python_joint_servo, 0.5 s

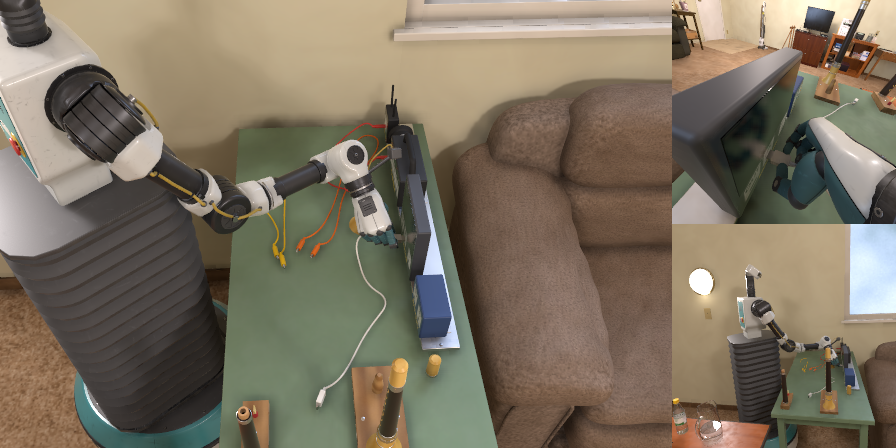R joints 25 4 60 -44 -89 134, 497 -408 806, 33 -30 -89, -57 -82 6, 6, tips 17 32 107, 18 62 109, 7 44 63, -10 43 56, -21 42 51. Torso joints 380. Base. Camera -209 -996 1922, 43 48 -76, 76 -65 1
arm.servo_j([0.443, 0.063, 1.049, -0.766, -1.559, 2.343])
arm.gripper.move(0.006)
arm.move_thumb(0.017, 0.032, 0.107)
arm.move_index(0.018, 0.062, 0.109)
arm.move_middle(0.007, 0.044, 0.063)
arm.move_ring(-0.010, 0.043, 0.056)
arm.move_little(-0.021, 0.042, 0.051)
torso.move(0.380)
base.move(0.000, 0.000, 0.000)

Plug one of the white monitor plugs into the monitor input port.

arm.servo_j([0.481, 0.068, 0.987, -0.764, -1.554, 2.376])
arm.gripper.move(0.000)
arm.move_thumb(0.022, 0.061, 0.086)
arm.move_index(0.025, 0.031, 0.085)
arm.move_middle(0.007, 0.045, 0.063)
arm.move_little(-0.021, 0.041, 0.051)
